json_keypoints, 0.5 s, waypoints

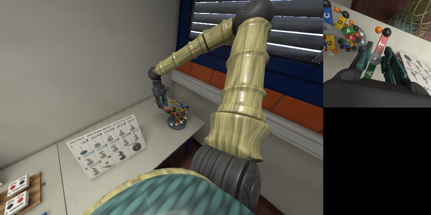R 549 -460 311, -33 -1 -95, -2 100 0, 33. Base. Head -42 43. Camera 112 -57 840, 54 -49 -68, -67 -74 0
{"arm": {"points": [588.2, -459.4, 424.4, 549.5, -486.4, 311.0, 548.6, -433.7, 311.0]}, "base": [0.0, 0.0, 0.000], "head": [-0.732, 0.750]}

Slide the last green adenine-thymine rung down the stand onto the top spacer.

{"arm": {"points": [536.6, -531.9, 471.6, 516.5, -573.6, 358.9, 491.6, -538.7, 358.5]}, "base": [0.0, 0.1, 0.000]}
